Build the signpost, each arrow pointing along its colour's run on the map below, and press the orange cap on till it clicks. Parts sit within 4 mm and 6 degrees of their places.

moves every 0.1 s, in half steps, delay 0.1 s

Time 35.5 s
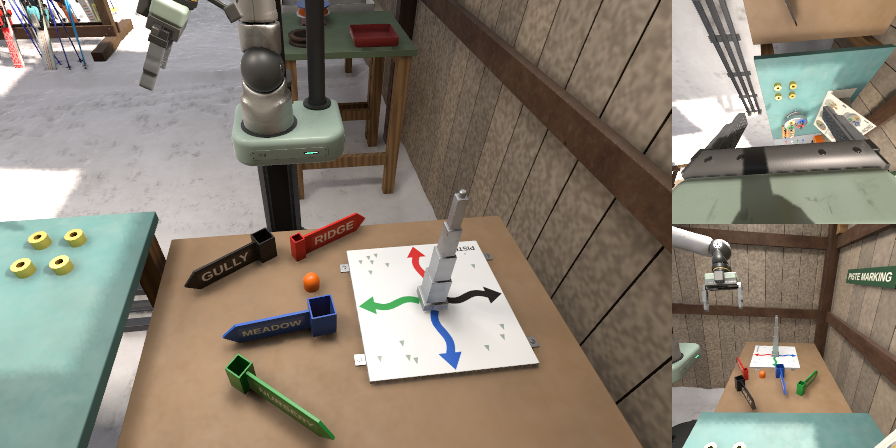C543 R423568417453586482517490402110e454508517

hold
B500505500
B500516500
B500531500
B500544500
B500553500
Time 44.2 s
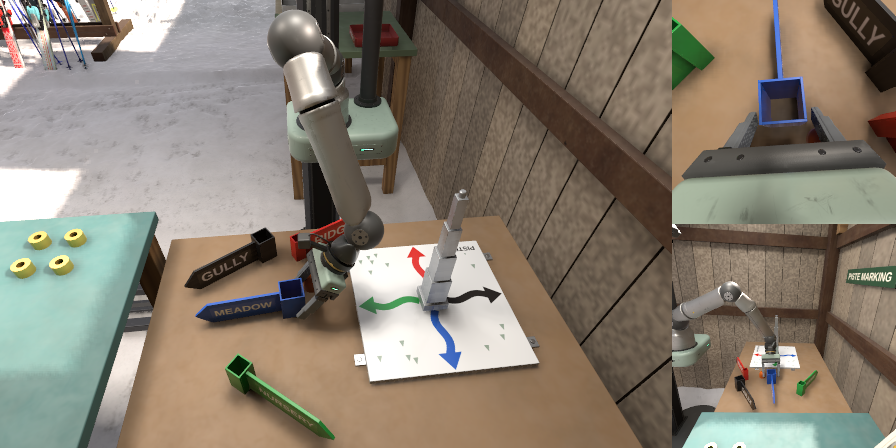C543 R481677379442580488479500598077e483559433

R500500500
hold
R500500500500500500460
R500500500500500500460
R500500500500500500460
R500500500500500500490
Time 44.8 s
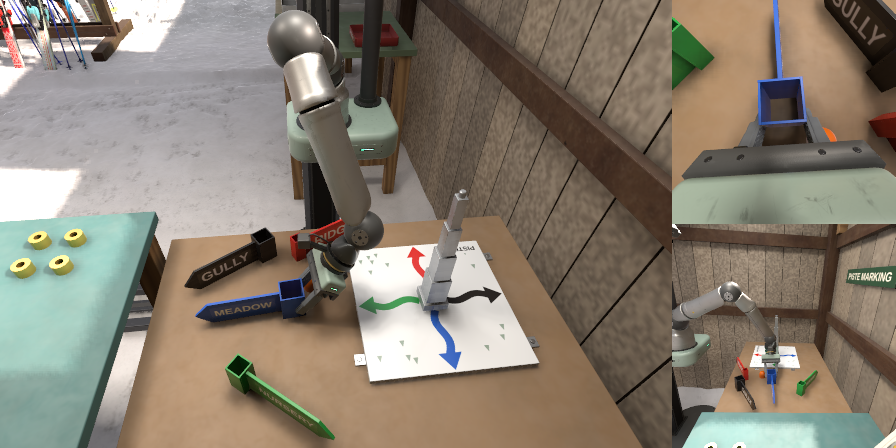C543 R480677379442580487479500598050e483559433

R500496500500500500490
R500474500500500500490
R502446500500498500500
R514414501500490500500e492442536
R530390502500480500500
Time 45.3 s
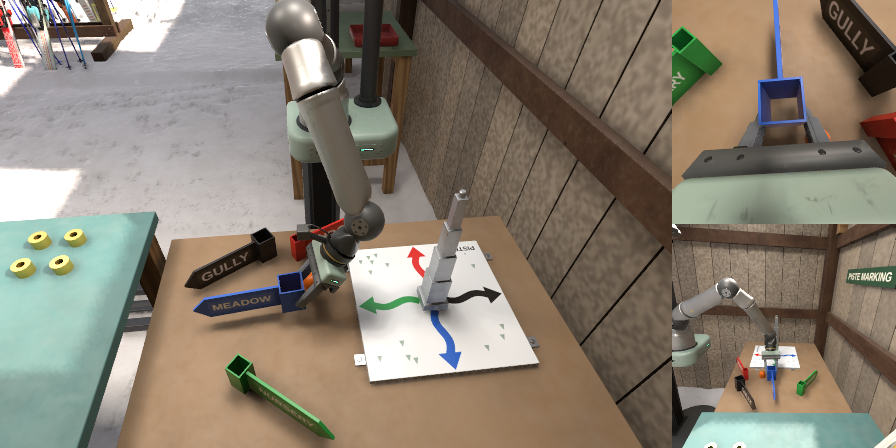C543 R481669379442581486477500597051e483555435

R546382501500470500500
R562388500502460502500
R574392500502452502500
R580394503500448500500
R580394503498446500500
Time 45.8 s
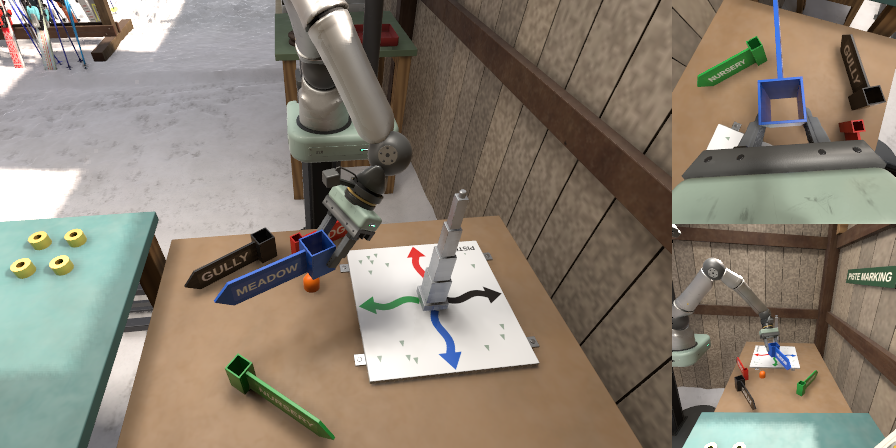C543 R497638379451581467444500583051e484534452

R580396501500446500500
R582396503500446500500
R584396503500446500500
R586398505500446500500
R590402505498446500500e497478552
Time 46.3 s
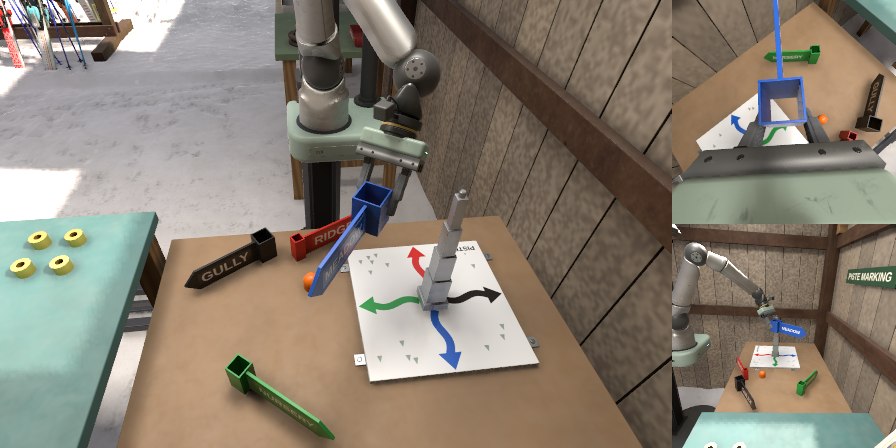C543 R520609380475581447410500543051e486519472

R596414506498448500500
R598430508500450500500
R594458508500458500500
R584484509498468500500
R564500506498478500500
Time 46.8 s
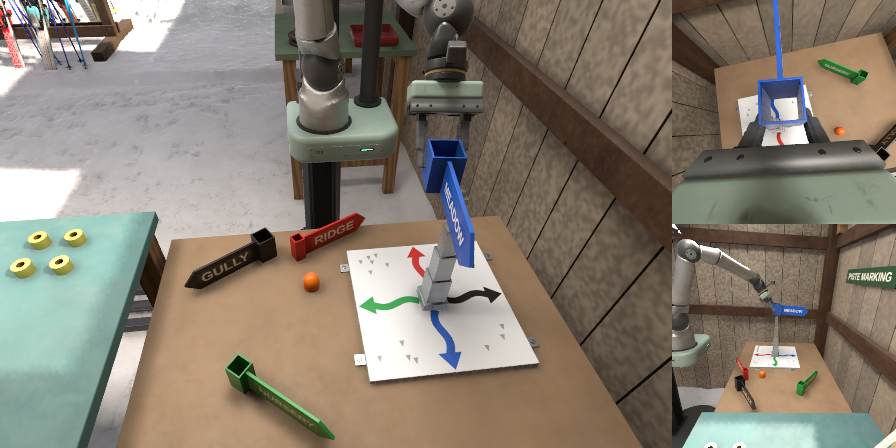C543 R546591383501581441400500499051e485516480

R544506505498486500500
R526506504500492500500
R514504501
hold
R500500500498500500500
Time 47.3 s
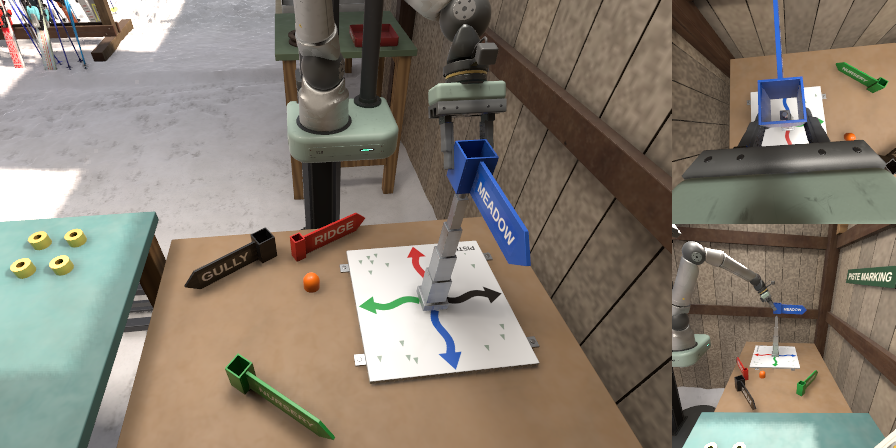C543 R555592384506581441401500489051e486518475

hold
R500498500
R500502500
R500518502498500500500
R500540504
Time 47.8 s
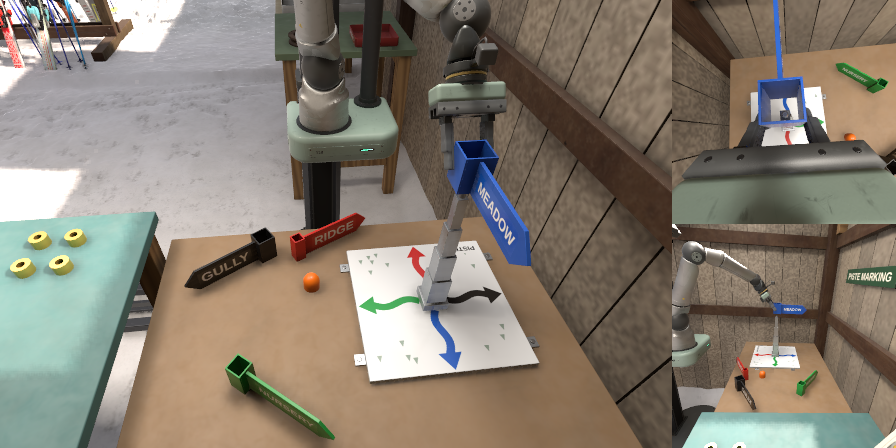C543 R555593384506580441401500489051e487518475

R500570504498498500500
R500592500
R500606500
R500610500
R500612502
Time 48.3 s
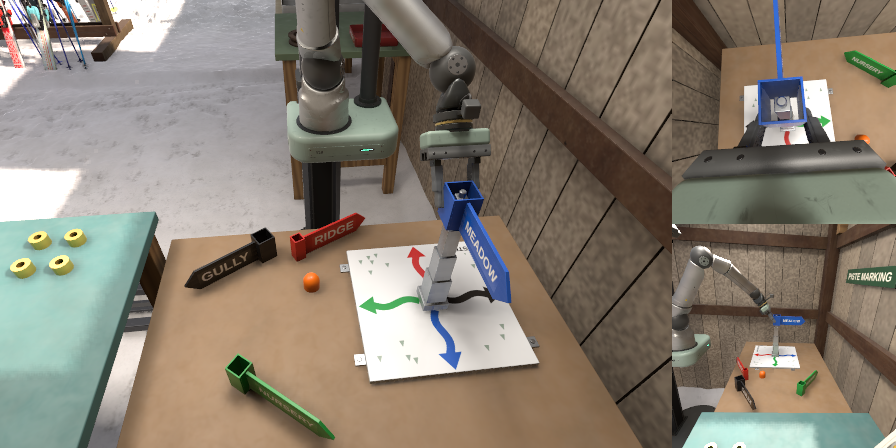C543 R555616384507580440401500489051e489521468

R500610502
R500602502
R500588500e509546444
R498568500
R500548500
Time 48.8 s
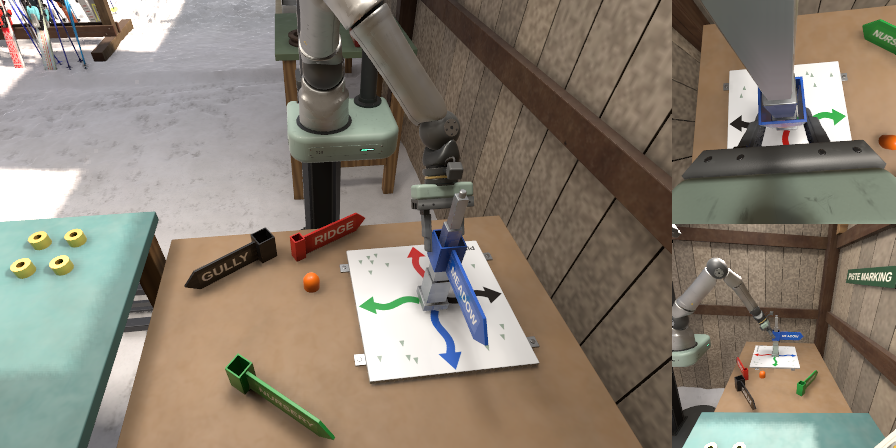C543 R555644384507580440401500489051e494533452

R500528500
R498518500
hold
hold
hold
